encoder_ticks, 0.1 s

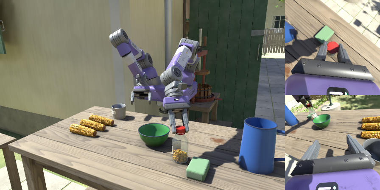R joints -8 52 8 146 0 -81 152, 427 16 902, 85 40 -34, 42 -91 0, 88. L joints 6 60 -6 53 -54 34 -125, 733 349 925, 55 36 -75, 52 -85 -2, 35. Torso joints 195. Camera 1402 572 1252, -84 -47 -27, -48 88 -4
1953,2644,2138,3713,2045,1127,3780,88,2113,2731,1982,2646,1434,2439,625,35,195

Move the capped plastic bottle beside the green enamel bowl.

1953,2644,2138,3713,2045,1127,3780,88,2113,2731,1983,2645,1434,2439,624,66,195
